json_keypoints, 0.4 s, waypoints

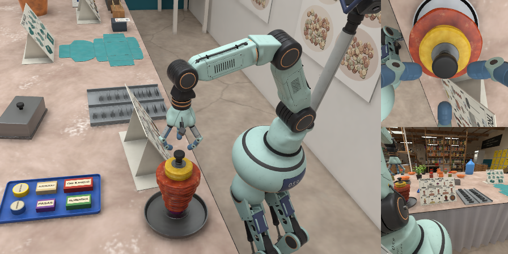R -74 -540 328, 1 1 -100, -89 -45 -1, 56, tips 0 -36 137, 32 18 137, -31 18 137. Base. Camera 695 -1119 1060, -64 52 -56, 59 80 6
{"arm": {"points": [-75.0, -540.8, 448.1, -39.9, -522.5, 328.6, -107.6, -557.0, 327.6], "thumb": [0.0, -35.8, 136.7], "index": [31.5, 17.7, 137.2], "middle": [-31.0, 18.1, 137.1]}, "base": [0.0, 0.0, 0.000]}

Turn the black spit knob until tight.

{"arm": {"points": [-74.9, -542.0, 497.7, -40.0, -523.5, 378.3, -107.5, -557.9, 377.2], "thumb": [0.0, -36.3, 136.9], "index": [31.8, 18.0, 137.6], "middle": [-30.9, 18.0, 137.1]}}
